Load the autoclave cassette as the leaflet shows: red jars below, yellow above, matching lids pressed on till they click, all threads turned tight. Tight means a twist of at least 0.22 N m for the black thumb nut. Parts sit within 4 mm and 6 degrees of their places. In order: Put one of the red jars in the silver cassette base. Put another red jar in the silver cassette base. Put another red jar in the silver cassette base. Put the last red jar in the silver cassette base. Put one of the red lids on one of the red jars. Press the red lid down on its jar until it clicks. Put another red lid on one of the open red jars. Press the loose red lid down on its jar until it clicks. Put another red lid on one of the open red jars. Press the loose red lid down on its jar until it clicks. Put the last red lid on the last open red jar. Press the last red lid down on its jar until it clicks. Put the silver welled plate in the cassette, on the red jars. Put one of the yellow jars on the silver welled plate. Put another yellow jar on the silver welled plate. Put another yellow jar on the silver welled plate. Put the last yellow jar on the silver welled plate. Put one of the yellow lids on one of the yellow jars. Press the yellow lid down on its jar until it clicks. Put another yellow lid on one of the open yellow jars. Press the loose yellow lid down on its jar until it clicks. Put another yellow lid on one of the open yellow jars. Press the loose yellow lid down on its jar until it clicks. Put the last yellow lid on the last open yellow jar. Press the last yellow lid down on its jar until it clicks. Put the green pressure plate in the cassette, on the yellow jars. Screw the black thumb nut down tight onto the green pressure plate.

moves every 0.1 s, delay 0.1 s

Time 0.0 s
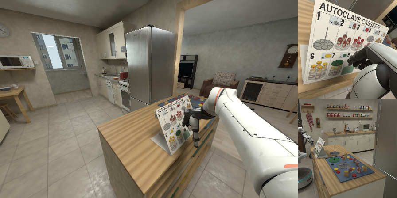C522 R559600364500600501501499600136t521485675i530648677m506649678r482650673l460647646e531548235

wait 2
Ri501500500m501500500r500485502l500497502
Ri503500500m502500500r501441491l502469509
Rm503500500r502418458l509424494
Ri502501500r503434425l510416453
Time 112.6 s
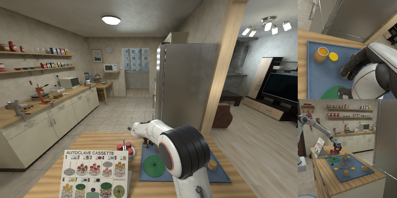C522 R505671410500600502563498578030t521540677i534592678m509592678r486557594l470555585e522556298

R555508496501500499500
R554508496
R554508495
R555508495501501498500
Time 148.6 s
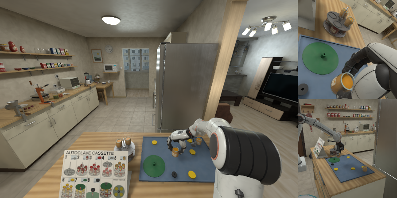C522 R550665393501600501416501554045t521533676i533600678m509600677r486561580l469559572e552553292

R445499504500487502500
R446499504500487501500
R445498505500487501500
R445498505501488501500
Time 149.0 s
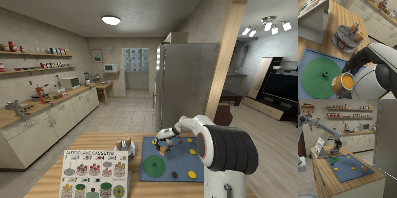C522 R526665396501600500407501536045t521533676i533600678m509600677r486561580l469559572e546554297

R446498505501488501500
R446498505501488502500
R446499505500488502500
R446498505500487501500
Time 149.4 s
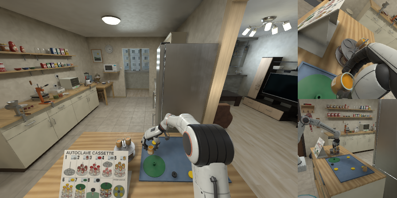C522 R502665398500600501402500518045t521533676i533600678m509600677r486561580l469559572e539557302

R446498505501487501500
R446498504501488501500
R446498504500488502500
R447498505500488502500
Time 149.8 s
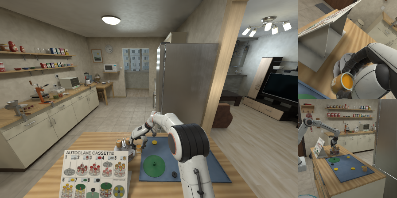C522 R478664401501600501400501499045t521533676i533600678m509600677r486561580l469559572e530563310

R447499506501488501500
R447499505501487501500
R447498504500487501500
R452499504500489501500
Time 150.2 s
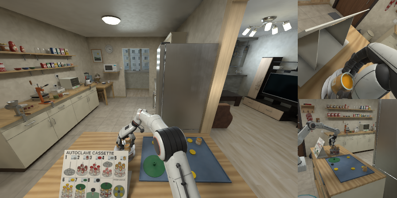C522 R454664403500600500402500479045t521533676i533600678m509600677r486561580l469559572e520573319

R466503503501493502500
R480507502501496502500
R493504501
hold
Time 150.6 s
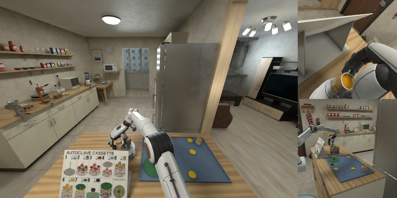C522 R441666404500600500405500469045t521533676i533600678m509600677r486561580l469559572e511585325

hold
hold
hold
hold
R502498499
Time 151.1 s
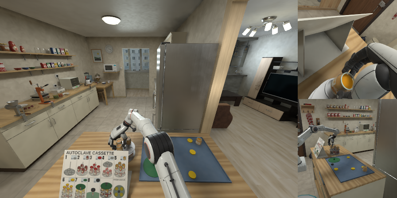C522 R440667405499600501405499469045t521533676i533600678m509600677r486561580l469559572e511585326

R503498499500499500500
hold
R502498499
hold
hold
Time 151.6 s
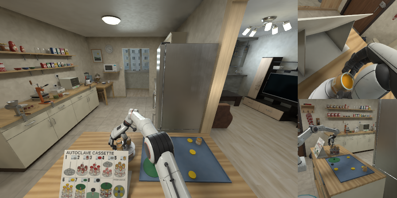C522 R441666405499600501405499469045t521533676i533600678m509600677r486561580l469559572e511585326

R501502499
R501506499
R501510498
R501510498
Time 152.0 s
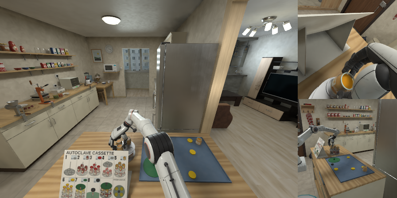C522 R441669405499600501405500469045t521533676i533600678m509600677r486561580l469559572e511586326

R501509499
R501508499t501518496i499490498m500491497
R502505499t500506499i500497499m500497499
Rt500499500i500501500m500501500
